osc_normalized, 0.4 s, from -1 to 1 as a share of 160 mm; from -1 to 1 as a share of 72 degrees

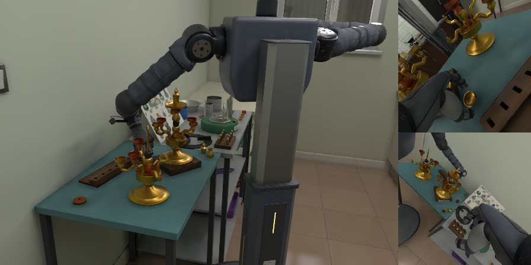R 373 -177 429, 0 0 -100, 28 96 0, 25, tips 15 19 124, 15 74 125, 6 44 74, -10 40 66, -21 40 59. L 343 413 50, 0 0 -100, 82 57 0, 52, tips 15 -13 125, 24 -80 126, 7 -80 126, -10 -40 66, -21 -39 60. Base. Camera -1056 475 656, 92 -21 -33, -22 -98 3

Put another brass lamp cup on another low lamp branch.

[0.000, 0.000, 0.000, 0.000, 0.000, 0.000, 0.50, 0.000, 0.000, 0.000, 0.000, 0.000, 0.000, 0.000, 0.000, 0.000, 0.000, 0.000, 0.000, 0.000, 0.000, 0.000, 0.005, -0.008, -0.064, 0.000, 0.000, 0.000, -0.09, 0.000, 0.000, 0.000, 0.000, 0.000, 0.000, 0.000, 0.000, 0.000, 0.000, 0.000, 0.000, 0.000, 0.000, 0.000, 0.000, 0.000, 0.000]
